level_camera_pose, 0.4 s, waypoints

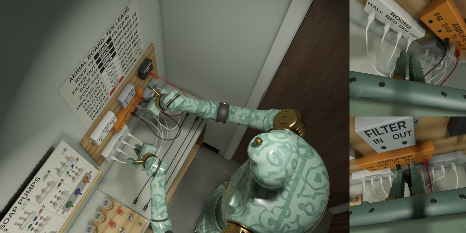R -151 1207 620, -62 71 34, 48 -1 88, 14. L -193 1315 446, -48 61 62, 37 -50 78, 8. Base. Camera 1593, -2 91 42, 100 2 0
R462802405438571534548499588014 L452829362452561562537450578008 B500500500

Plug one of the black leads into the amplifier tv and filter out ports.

R462802405439571534548499588000 L452829362452561562537450578009
